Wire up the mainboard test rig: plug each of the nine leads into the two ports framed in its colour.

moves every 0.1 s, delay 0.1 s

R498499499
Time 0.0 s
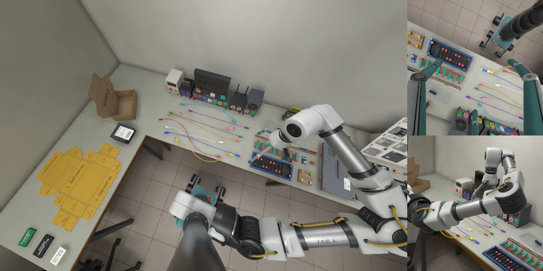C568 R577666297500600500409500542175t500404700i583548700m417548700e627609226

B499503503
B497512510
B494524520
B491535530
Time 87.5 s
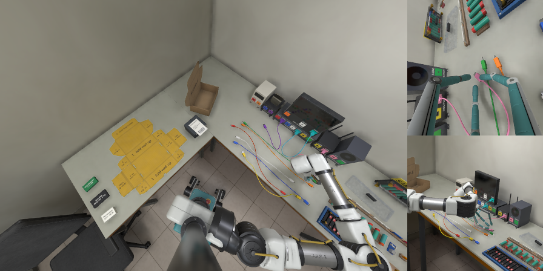C568 R672722274571570495430572505025t500481699i516510699m484510699e635649192

hold
hold
R498499499
hold
hold
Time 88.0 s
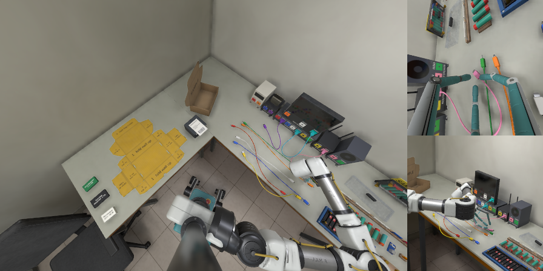C568 R671722274571570499430571502025t500481699i516510699m484510699e635649190

hold
R507500499500500499500
R514502498
R516507498
R514511498
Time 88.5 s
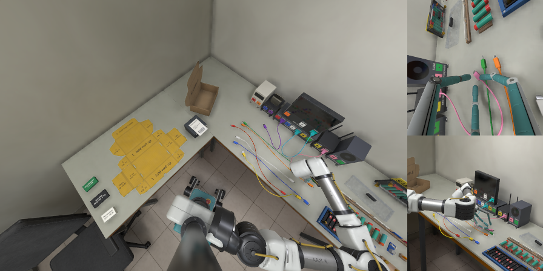C568 R673723274572570498430572502025t500481699i516510699m484510699e635650189

R508513498499499499500
R504512499
R501508499
R499504500500500500500t500502500i499499500m501499500
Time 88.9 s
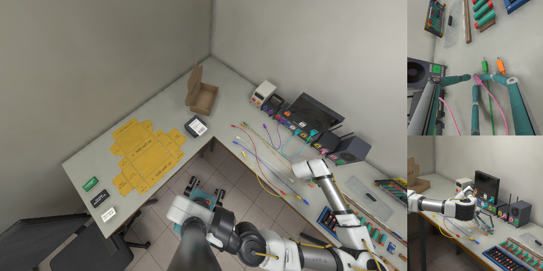C568 R677727274572569498431572501024t500481699i516509699m484510699e635651190

R499502500t500504501i497498501m503498501
R499502500
Rt500504500i496499501m503499501
Rt500506498i493498498m506498498
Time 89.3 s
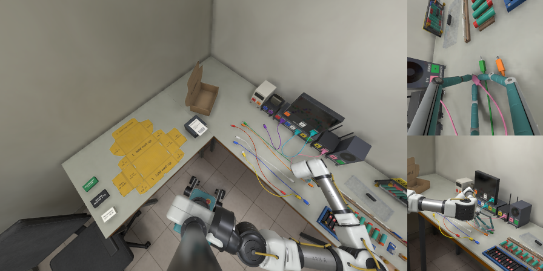C568 R677728274572569498431572501016t500485700i514506699m487506699e635651190

Rt500511496i486495495m513495495
Rt500499500i498502500m502502500
R499498500t500495502i498504501m502503501
R499496499i498505501m502504501
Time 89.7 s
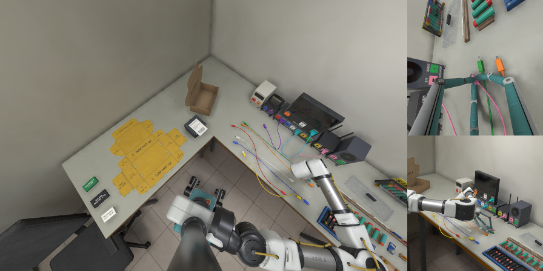C568 R677729274572569498431572501011t500490698i512504699m487504699e635651190

R499494499
R499492499i497504500m503503500
R498488500m504502500
R498485500i496502499
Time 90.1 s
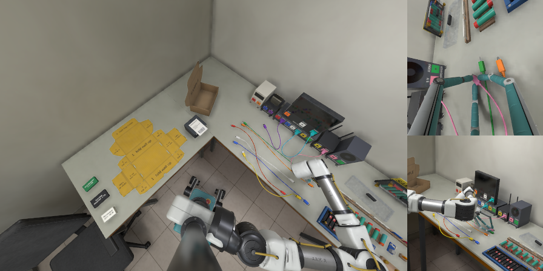C568 R677727274572569498431572501016t500487700i513508700m487508700e635651189

R498482500i496500499m505499499
R499481499i496499499
R499485499i495498498m505498498
Rm506498498
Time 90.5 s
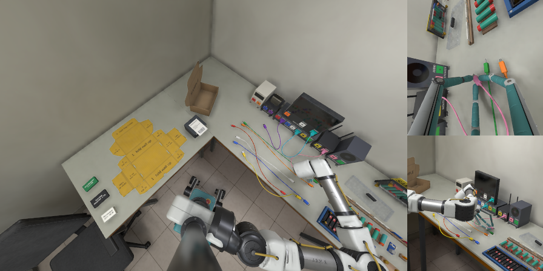C568 R677722274572569498431572501016t500487700i513509700m487509701e635650188

Ri495498498m506497498
Ri494498498
Ri494498498
Ri494498498m506498498
